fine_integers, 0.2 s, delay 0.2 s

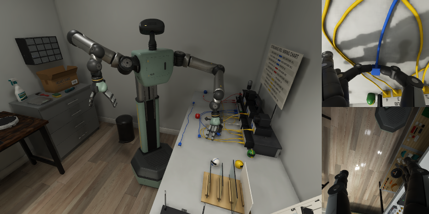R 270 -469 346, 0 0 -100, 42 91 0, 126, tips 0 -75 145, 23 74 147, 0 74 147, -23 74 147. L 570 266 17, 28 0 -96, -12 99 -3, 15, tips 0 19 128, 23 -96 135, 0 -14 130, -23 -90 139. Base. Camera 1191 -569 764, -77 43 -46, 49 87 -2
26969,-46903,34637,-6794,-30621,-16,12610,0,-7532,14508,2303,7366,14673,0,7366,14673,-2303,7366,14673,57007,26641,1680,-1824,28471,-215,1490,0,1876,12784,2303,-9610,13455,0,-1384,13047,-2303,-8995,13913,0,0,0

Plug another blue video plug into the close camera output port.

26908,-46893,34637,-6795,-30634,-24,12610,0,-7528,14510,2303,7360,14675,0,7360,14675,-2303,7360,14675,56964,26569,3742,-1947,28471,-190,0,0,880,12285,2303,-8571,14139,0,422,11953,-2303,-8040,14485,-4,7,-1
